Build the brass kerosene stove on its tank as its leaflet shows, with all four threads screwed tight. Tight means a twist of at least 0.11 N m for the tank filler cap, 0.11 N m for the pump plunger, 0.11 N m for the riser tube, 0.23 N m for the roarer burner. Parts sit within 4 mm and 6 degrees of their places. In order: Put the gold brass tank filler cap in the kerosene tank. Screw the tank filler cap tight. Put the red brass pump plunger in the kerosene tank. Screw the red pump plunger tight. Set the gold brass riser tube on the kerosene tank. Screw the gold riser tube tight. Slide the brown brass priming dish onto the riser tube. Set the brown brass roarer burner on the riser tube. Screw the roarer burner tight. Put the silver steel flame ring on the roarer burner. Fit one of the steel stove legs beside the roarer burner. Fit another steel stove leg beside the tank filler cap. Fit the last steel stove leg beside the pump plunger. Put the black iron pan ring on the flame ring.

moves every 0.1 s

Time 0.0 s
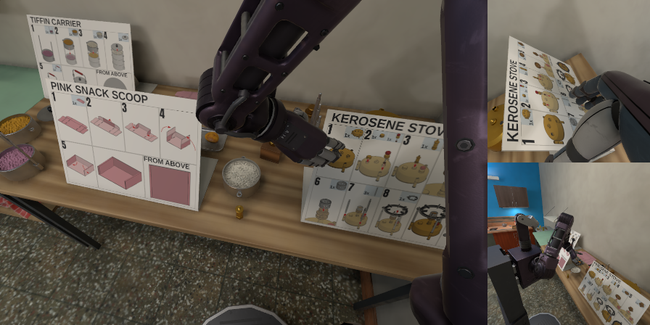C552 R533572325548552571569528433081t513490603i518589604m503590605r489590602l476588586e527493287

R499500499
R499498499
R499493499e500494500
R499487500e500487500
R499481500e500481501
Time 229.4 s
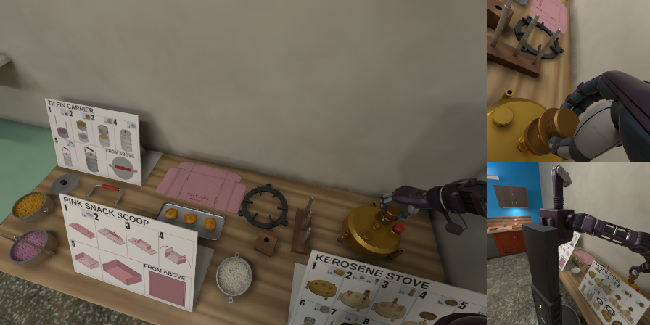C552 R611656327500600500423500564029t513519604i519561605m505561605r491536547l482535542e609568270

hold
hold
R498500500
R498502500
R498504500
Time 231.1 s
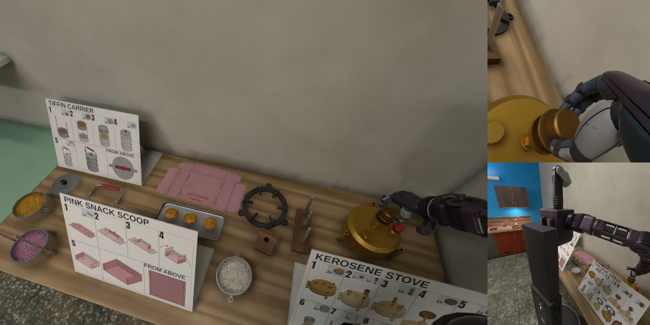C552 R610660328500600500477500597029t510518604i520560605m505560605r491536547l482535542e612565264

R499499502500558500500
R499499501499558499500e497501508
R498499501499558499500t505516496i499496499
R498499500499558500500
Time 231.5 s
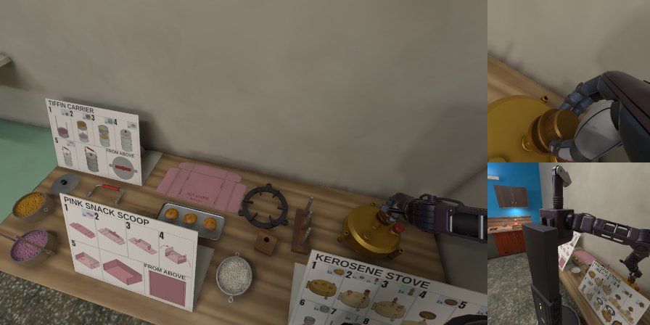C552 R611660328500600500555500583029t511518604i520560605m505560605r491536547l482535542e611564267

R499499501500558500500e486510529
R499499501499558499500
R498499501499558499500e479510535
R499499501499558500500
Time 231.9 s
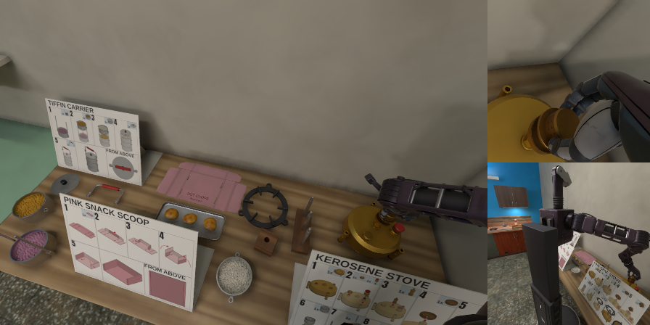C552 R611660327500600500599500516030t513519604i520561605m505561605r491536547l482535542e605568278

R499499501500558500500e476511531
R499500500500556500500t502511498m500496499e474508532
R498499500500542500500t501504500i500498500m500499500e478502527
R498499501500526500500t500499500i500501500m500501500
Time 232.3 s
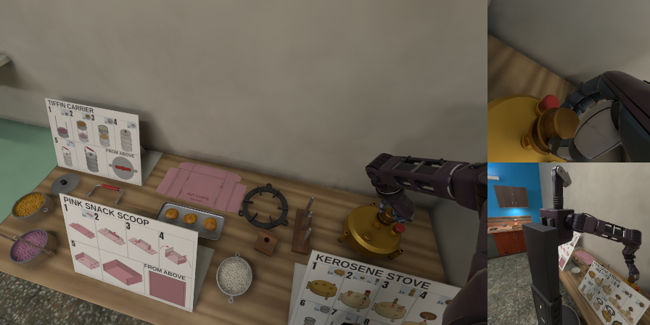C552 R611660327500600500584500446030t513519604i520561605m505561605r491536547l482535542e596571290

R499499500500506500500t500497500i500503500m500503500
R499500499500488500500t500496500i500504500m500504500
R499499499500469500500m500503500
R500499499500454500500t500497500i500501500r500500501l500500501
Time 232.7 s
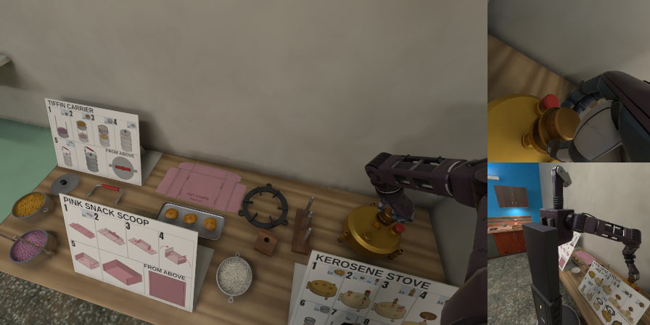C552 R611660328500600500590500456038t513515604i520565605m505565605r491536547l482535542e597570289

R499499499500447500500r500499503l500499504
R499500499500446500500t500498500l500499503
R499499499501446500500i500501500r500499505l500499505e522494467
R499499499501446500500
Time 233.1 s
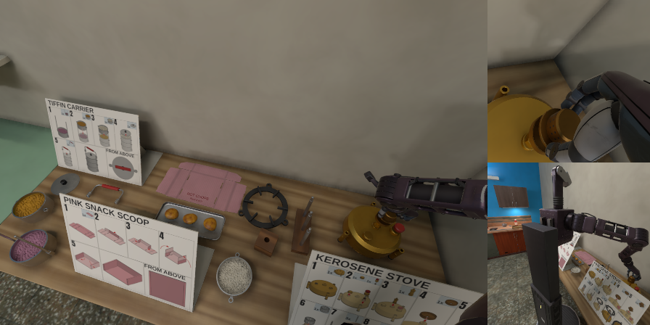C552 R611660328500600499595500530040t513513604i520565605m505566605r492535550l482534546e605566278

R499499499501446501500r500500503l501499503
R499500499500445501500r500500502l501499502
R500499500501445500500r500500502l500500501
R500499500501445500500l500500501
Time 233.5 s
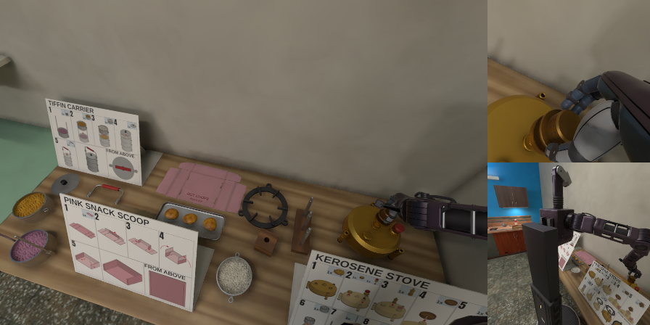C552 R610660328500600500547500588041t513513604i520566605m505566605r492534554l482533549e611564267

R500499500501446500500
R500499500500446500500r500499501
R500499499500446500500
R500499499500446500500
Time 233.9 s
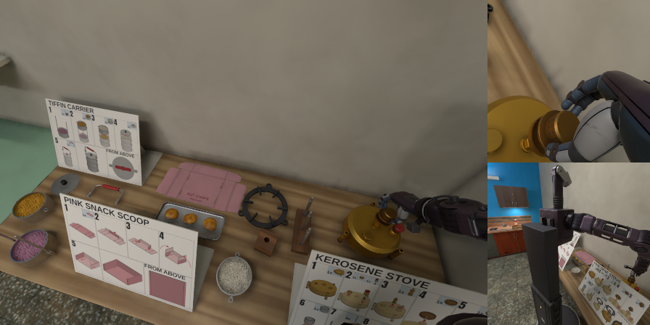C552 R610660328500600500472500596041t513513604i520566605m505566605r492534555l482533550e612566264

R500499499500446500500
R499499500500448501500t500505500i500495500m501495500
R499499500500461501500
R498499500499476500500i500495500
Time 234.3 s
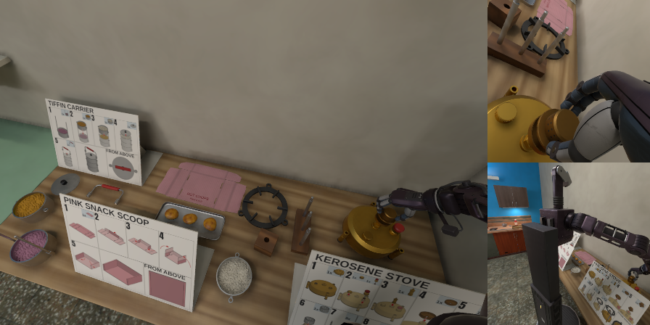C552 R610660328500600500417499556035t513515604i520563605m506562605r492534556l482533550e606574273

R498499500499495500500t500499500i500496500m500495500
R498499500500512500500t500501500i500501500m499500500
R499499499500532500500t500507499i500499500m500498499r500500499l500500499
R499499499500546499500t501513498i499496500m500496499r500500497l501500498
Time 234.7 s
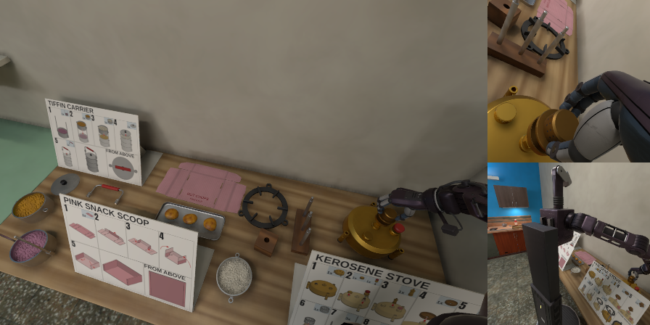C552 R610660328500600500425500566033t512515604i520561605m505560605r492534555l482533550e608572271

R499499499500553500500t502516497i499494499m500494498
R498498499500554500500l501500498
R497498500500555500500t503516497i499493498m499492498r500500498l501500498
R497498501501555500500r500500498e501489503
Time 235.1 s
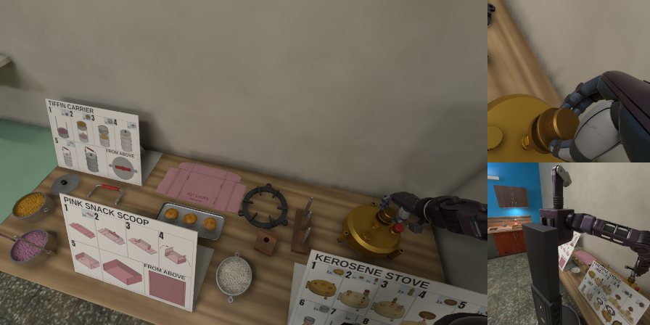C552 R610660328500600499490501599030t510518604i520560605m505560605r492533552l483533547e612564264

R497498501501555500500t504515497m500492498r500500498l500500498
R498499499499555500500t505517496i500495499m500494498r500500498l500500498
R497499500499554500500
R497499500499555499500i499494499r500500498l500501498
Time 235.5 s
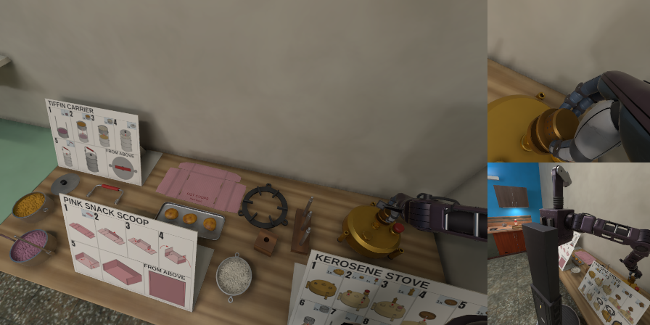C552 R611660328499600500562500578029t510517604i520559605m505559605r492533550l482533545e610565268

R497499501499555499500e485510529
R498499501500555500500
R498499501500555500500t505515497i499492499r500501499l500501499e480508533
R498499501499555500500
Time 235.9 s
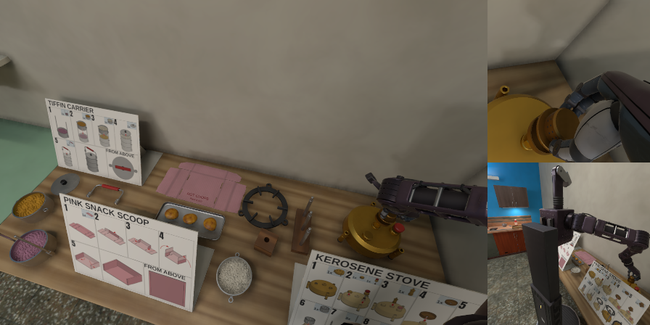C552 R611660327499600501599501513029t511518604i520560605m505559605r492534549l482534544e604568279

R498499502499555499500
R498499501499553500500t503512498i499494499m500494498e475509529
R497499501500541500500t501504499i500498499m500498499e478503526
R498499502500525500500t500499500i500501500m500501500
